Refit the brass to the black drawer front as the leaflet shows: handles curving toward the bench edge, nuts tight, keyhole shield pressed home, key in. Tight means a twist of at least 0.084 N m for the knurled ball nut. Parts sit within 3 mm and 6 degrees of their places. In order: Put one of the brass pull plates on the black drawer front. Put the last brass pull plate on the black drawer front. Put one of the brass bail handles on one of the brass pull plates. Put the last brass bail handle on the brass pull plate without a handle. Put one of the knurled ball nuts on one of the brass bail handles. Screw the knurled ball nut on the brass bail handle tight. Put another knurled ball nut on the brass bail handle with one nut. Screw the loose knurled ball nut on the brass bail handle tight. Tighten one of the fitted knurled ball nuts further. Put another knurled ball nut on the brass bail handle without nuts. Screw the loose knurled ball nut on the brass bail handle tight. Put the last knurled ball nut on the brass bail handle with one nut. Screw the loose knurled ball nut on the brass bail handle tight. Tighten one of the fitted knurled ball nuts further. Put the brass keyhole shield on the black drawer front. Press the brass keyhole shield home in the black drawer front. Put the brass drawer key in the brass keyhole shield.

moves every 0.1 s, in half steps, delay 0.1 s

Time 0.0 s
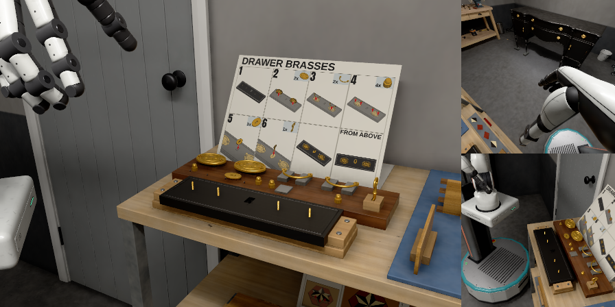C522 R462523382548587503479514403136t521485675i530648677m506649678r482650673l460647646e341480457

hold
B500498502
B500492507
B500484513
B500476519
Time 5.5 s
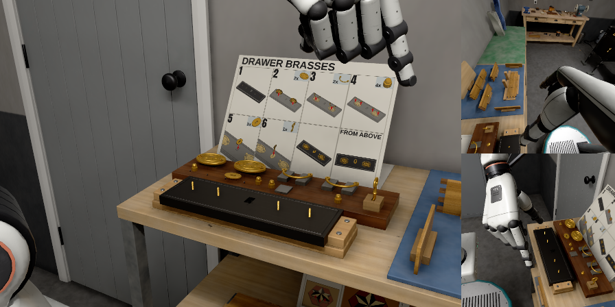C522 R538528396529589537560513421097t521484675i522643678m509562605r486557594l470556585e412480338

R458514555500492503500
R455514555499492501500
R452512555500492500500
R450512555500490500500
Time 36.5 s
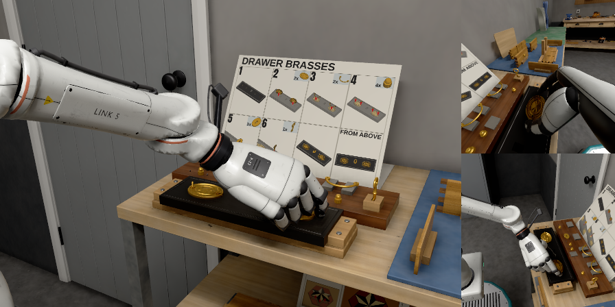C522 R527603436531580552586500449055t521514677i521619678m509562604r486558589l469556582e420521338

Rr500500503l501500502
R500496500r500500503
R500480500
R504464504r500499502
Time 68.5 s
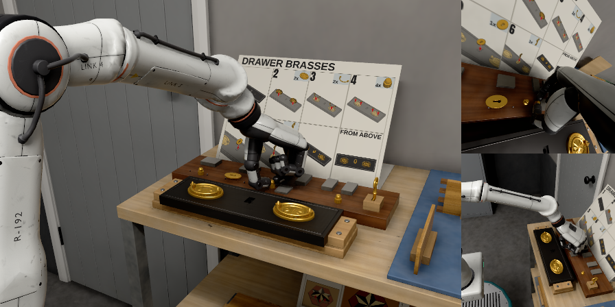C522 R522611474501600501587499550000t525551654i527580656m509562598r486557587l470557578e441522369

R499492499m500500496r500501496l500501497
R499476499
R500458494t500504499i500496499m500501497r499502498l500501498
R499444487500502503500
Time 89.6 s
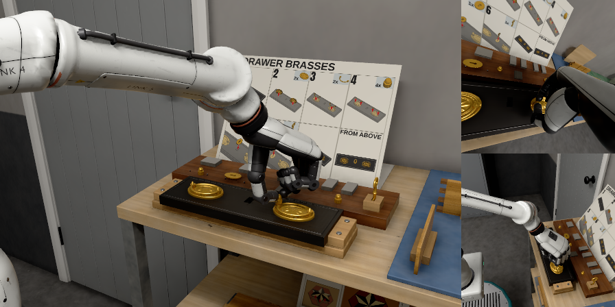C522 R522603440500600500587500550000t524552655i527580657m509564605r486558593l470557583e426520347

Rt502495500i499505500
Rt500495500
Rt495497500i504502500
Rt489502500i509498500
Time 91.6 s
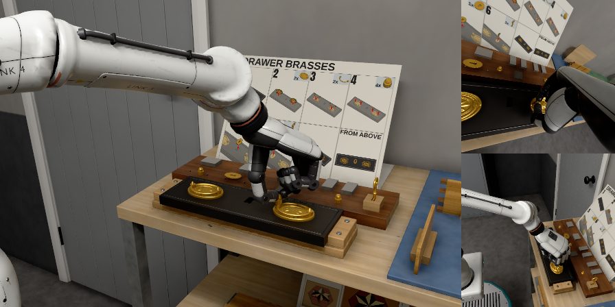C522 R522603440500600500587500550000t525552654i526580657m509564604r486558593l470557583e426520347

Rt501495500i499505500
Rt497496500i502504500
Rt491500500i507500500
Rt487504500i511496500
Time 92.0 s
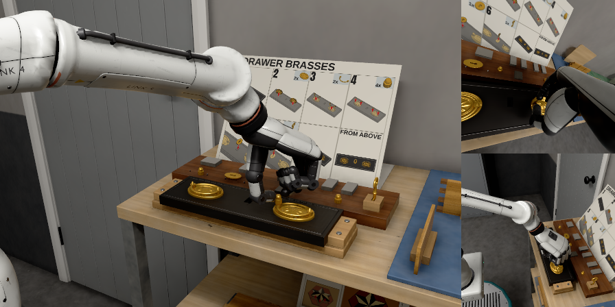C522 R522603441500600500587500550005t521547654i529584657m509564605r486558593l470557583e426520347

Rt488507500i510493500
Rt494507500i505494500
Rt501506499i500494499
Rt505506499i496494498
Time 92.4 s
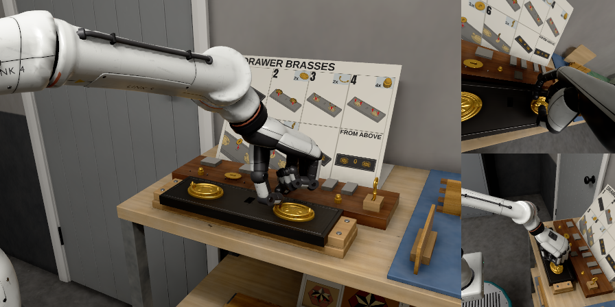C522 R522603441500600500587500550000t511556654i538576657m509564605r486558593l470557583e426520347

Rt505506499i495494498
Rt505503500i497497499
Rt506502499i497497498
Rt507502499i496497498
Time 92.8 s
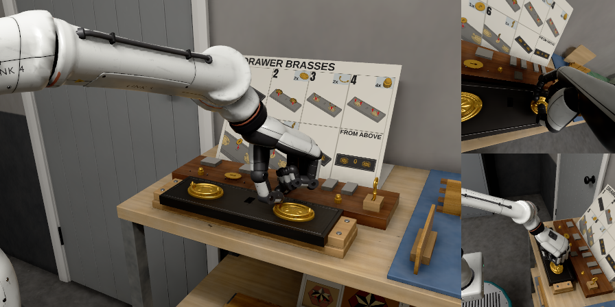C522 R522603441500600500587499550000t513556655i536576658m509564605r486558593l470557583e426520347

Rt507501498i495498497
Rt508502498i495497497
Rt508503497i495497497
Rt508504497i496496497
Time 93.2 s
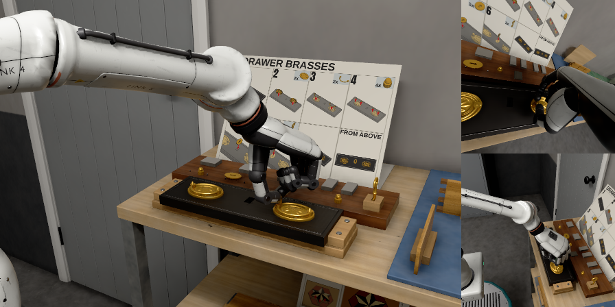C522 R522603441500600500587499550000t520552655i530579658m509564605r486558593l470557583e426520347

hold
Rt505505498i499496498
Rt502497500i499502500
Rt502495500i499505500
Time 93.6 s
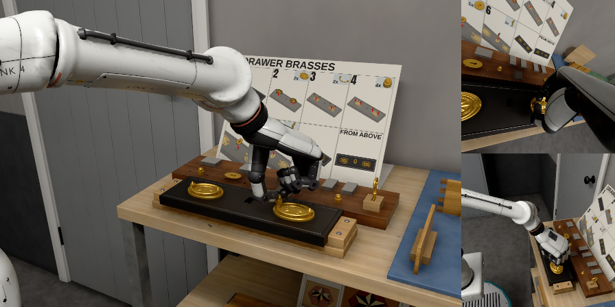C522 R522603440500600500587500550000t525552655i526580657m509564605r486558593l470557583e426520347

Rt499495500i500505500
Rt494498500i505502500
Rt488503500i510497500
Rt487506500i512494500
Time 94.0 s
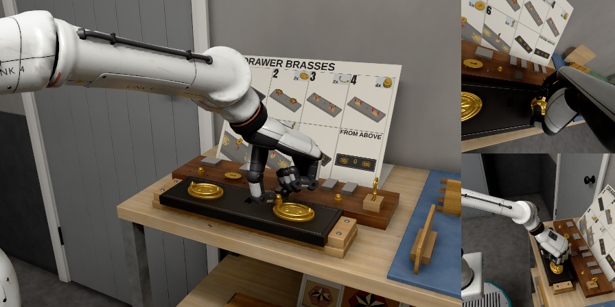C522 R522603441500600500587500550004t519548655i532583657m509564605r486558593l470557583e426520347

Rt491507499i507494499
Rt498506499i501494499
Rt503506499i496494499
Rt505506499i495494498
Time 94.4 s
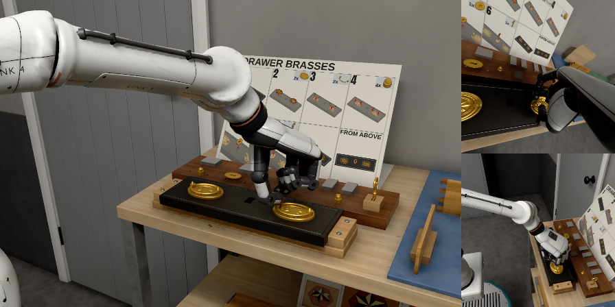C522 R522603441500600500587500550000t512557654i537575656m509564605r486558593l470557583e426520347

Rt505503500i497496499
Rt505502499i497497498
Rt506502499i496497498
Rt507502498i495498497
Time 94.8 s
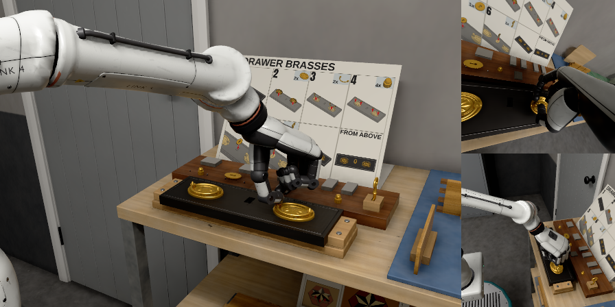C522 R522603441500600500587499550000t514555655i535577658m509564605r486558593l470557583e426520347

Rt508502498i495497497
Rt508502498i495497497
Rt508503497i496496497
Rt507504497i497496497
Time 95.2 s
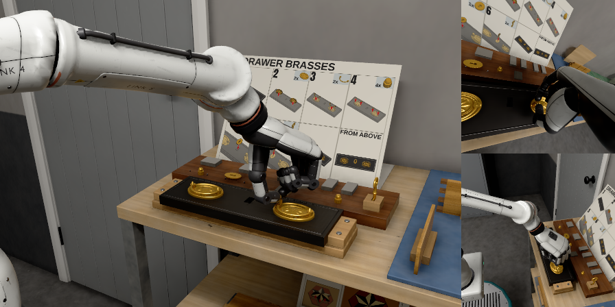C522 R522603441500600500587500550000t521552655i528580658m509564605r486558593l470557583e426520347

Rt506504498
Rt502499500i499501500
Rt502496500i500504500
Rt500495500i499505500
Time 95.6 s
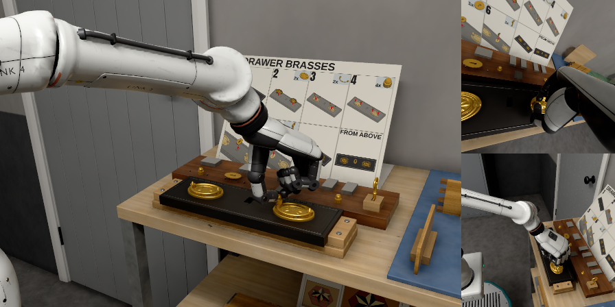C522 R522603441500600500587500550000t525551655i526581657m509564605r486558593l470557583e426520347

Rt496496500i503503500
Rt490500500i508499500
Rt487505500i512495500
Rt489507500i509494500
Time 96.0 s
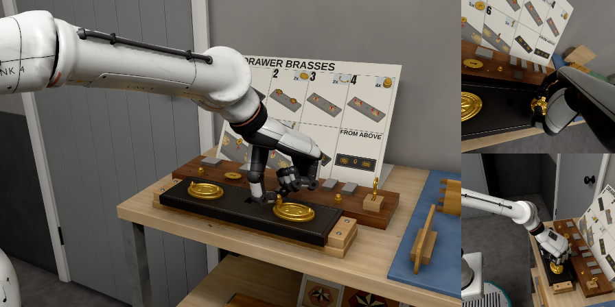C522 R522603441500600500587500550002t515549655i534582657m509564605r486558593l470557583e426520347

Rt496507499i504494499
Rt502506499i498494499
Rt505506499i495494498
Rt506504500
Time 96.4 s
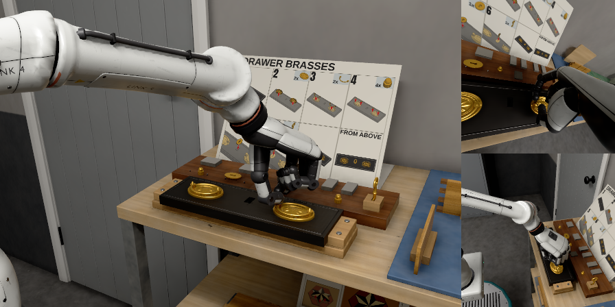C522 R522603441500600500587499550000t512557654i536575657m509564605r486558593l470557583e426520347

hold
Rt506502499i497497498
Rt506502498i496497497
Rt507502498i495497497
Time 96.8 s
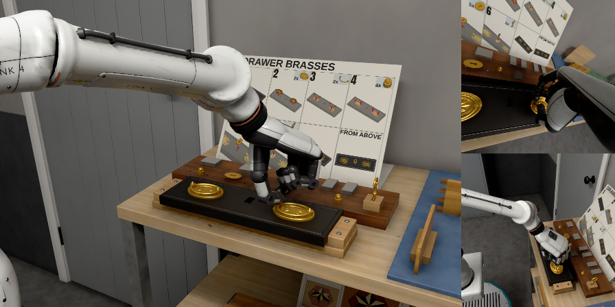C522 R522603441500600500587499550000t515555655i534577658m509564605r486558593l470557583e426520347

Rt508502498i495497497
Rt508503497i495497497
Rt508504497i496496497
hold
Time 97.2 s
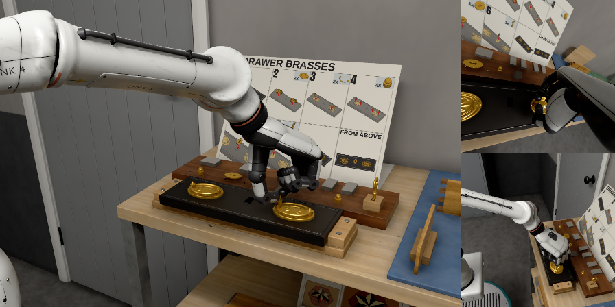C522 R522603441500600500587500550000t523552655i527580657m509564605r486558593l470557583e426520347

Rt503499500i499500500
Rt502497500i499503500
Rt502495500i499505500
Rt498496500i501504500
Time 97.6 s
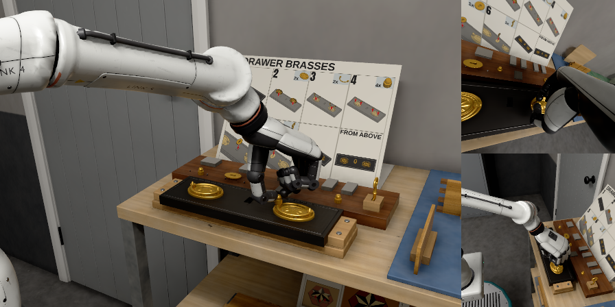C522 R522603441500600500587500550002t526549655i526582657m509564605r486558593l470557583e426520347

Rt492499500i506501500
Rt488503500i511497500
Rt488506500i511494500
Rt493507499i506494499
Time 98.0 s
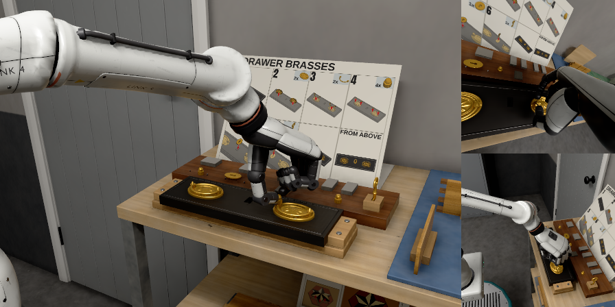C522 R522603441500600500587500550000t513551655i537581657m509564605r486558593l470557583e426520347

Rt499507499i500494499
Rt504506499i496494498
Rt505506499i495494498
Rt505503500i497496499
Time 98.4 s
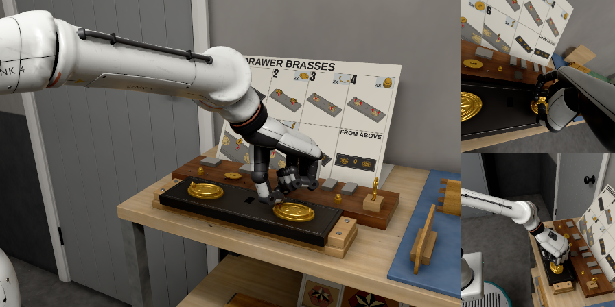C522 R522603441500600500587499550000t512557654i536576657m509564605r486558593l470557583e426520347

Rt506502499i497497498
Ri496497498
Rt507501498i495497497
Rt508502498i495497497
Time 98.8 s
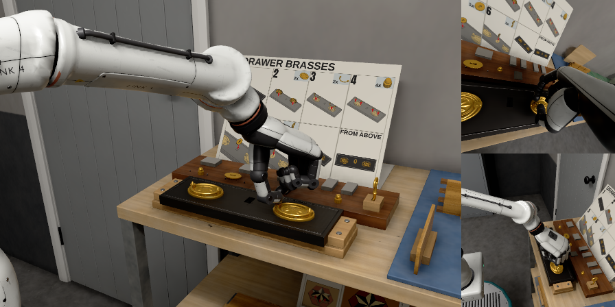C522 R522603441500600500587499550000t516554655i533578658m509564605r486558593l470557583e426520347

Rt508503498i495497497
Rt508503497i496496497
Rt507504497i497496497
hold
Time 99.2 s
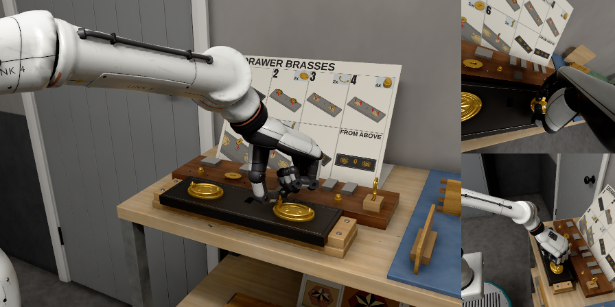C522 R522603440500600500587500550000t524552655i526580657m509564605r486558593l470557583e426520347

Rt502503498i500497498
Rt502498499i500501499
Rt501495500i499505500
hold
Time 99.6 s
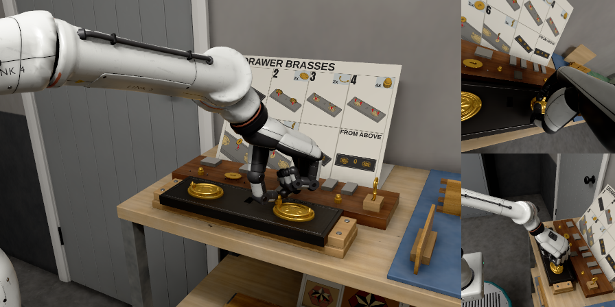C522 R522603441500600500587500550001t526550654i526581656m509564605r486558593l470557583e426520347

hold
Rt499499500i500501500
Ri501500500
Rt501500500i500501500
Rt500501500m500499500
Rm500498501r500499500l500499501
Rt499500500
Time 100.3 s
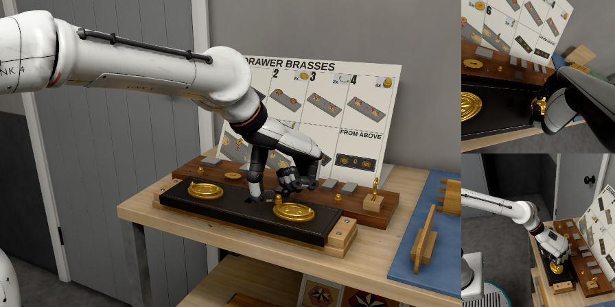C522 R522603441500600500587499550004t525548654i525585657m509562606r486558593l470556584e426520347

Rt500501500
R500504497
R500506497499502499500
hold
hold
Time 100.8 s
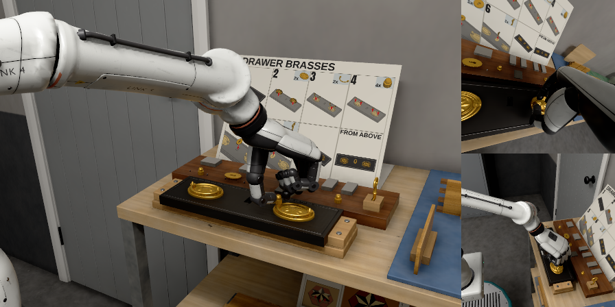C522 R522604440501600500587499549004t525549654i525585657m509562606r486557593l470556584e426520347

R500498500t499501500i500498499
Rt500504501i501494500
Rt500504500
Rt500504500i500495500
Rt500500499i500499499
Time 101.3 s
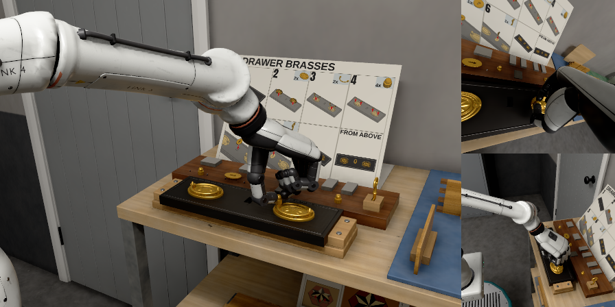C522 R522604440501600500587499549000t524551655i526580657m509562605r486557593l470556584e426520347

Rt500502499i500497498m500500498r499500498l501500499
Rt501503498i501496498m500499495r499500496l501501496
Rr500500496
Rt501504498m500500495r500500496l501501496
Rm500500495r500500496l500501497
Rm500500496r500501496l500501497
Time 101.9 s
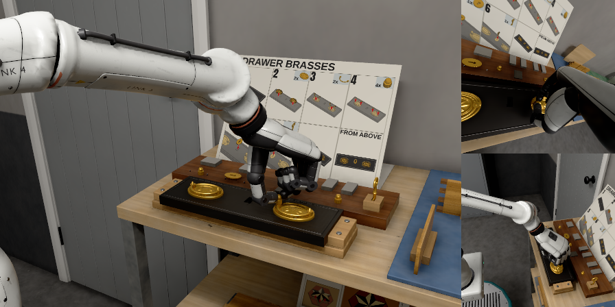C522 R522604440501600500587499549000t525552654i526580657m509561599r486557588l470557579e426520347

Rm500500496r500501496l500501497
hold
Rm500501497r500501497l500501497
hold
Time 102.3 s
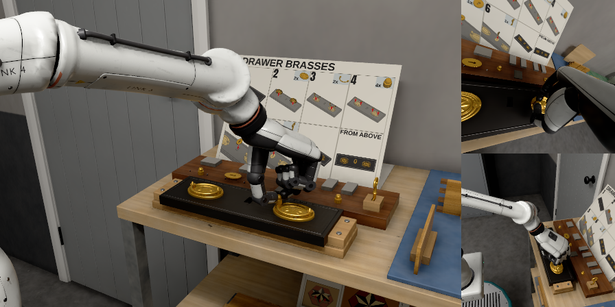C522 R522604440501600500587499549000t525552654i526580657m509561594r486558584l469558576e426520347

Rm500502498r499502498
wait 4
Rt500502499i500498499m500500501r500500501l500500501
Rt500496500i500504500m500500503r500499503l500499502
Rt499495500i501505500m500500504r500499504l501499503
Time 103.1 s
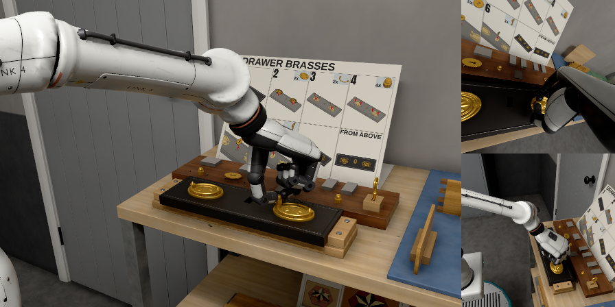C522 R522604440501600500587499549000t524551654i526581657m509563593r486559583l469559575e426520347

Rt496497500i505503500m500500504l501499503
Rt491501500i508499500m500500503r500500503
Rt489505500i510495500m500500503l500500502
Rt491506500i507494500r500500502
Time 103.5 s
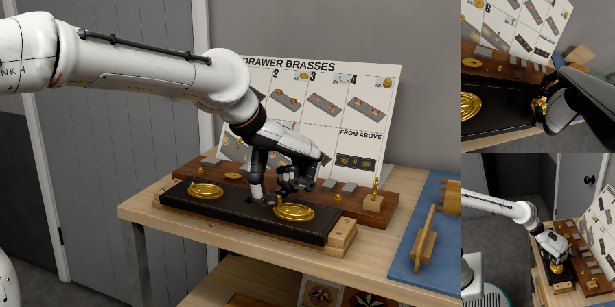C522 R522604441501600500587499549001t515550654i535582657m509563598r486559587l469558578e426520347

Rt497506500i502495500m500500502r500500502l501500502
Rt503506499i498494499
Rt506506499i496494498m500500502
Rt505504499r500500501
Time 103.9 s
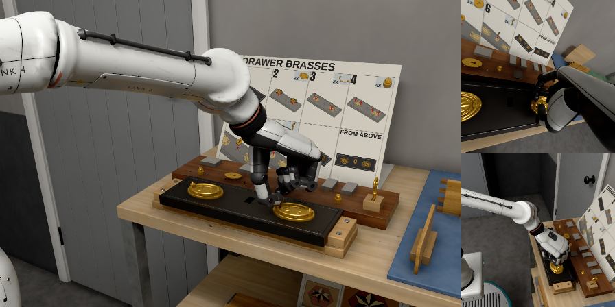C522 R522604441501600500587499549000t514556654i537576657m509563600r486559589l469558580e426520347

Rt505503499i496497498l500500501
Rt506502499
Rt507502498i496497497
Rt507502498i495497497
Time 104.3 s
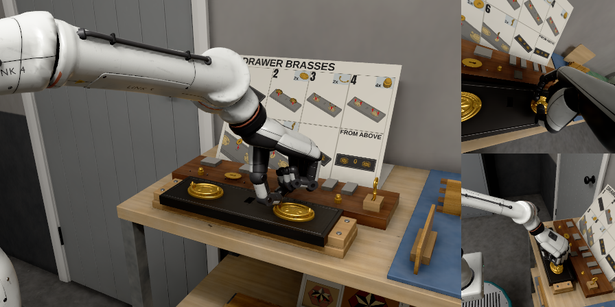C522 R522604440501600500587499549000t516554655i534578658m509563601r486559590l469558581e426520347

Rt507503498i495497497m500500501
Rt507504498i495496498r500500501
Rt507504498
Rt506505497
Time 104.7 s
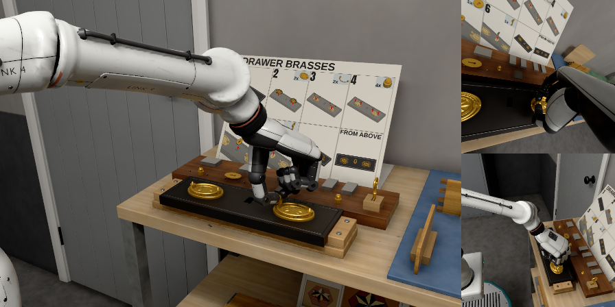C522 R522604440501600500587499549000t523552655i527579657m509563602r486559590l469558581e426520347

Rt503499499i499501500
Rt502496499i499504499
Rt501495500i499505500
Rt498496500i502504500
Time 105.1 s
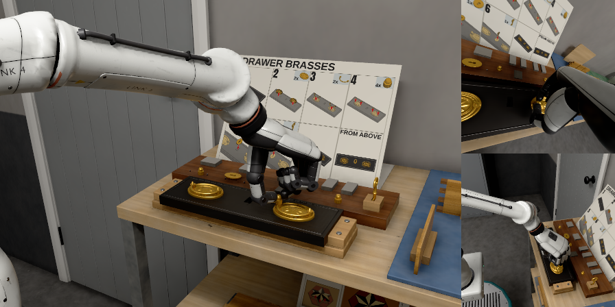C522 R522604440501600500587499549003t526548654i526583657m509563602r486559590l469558581e426520347

Rt492500500i507500500
Rt488504500i511496500
Rt488506500i510494500
Rt494506500i505494500
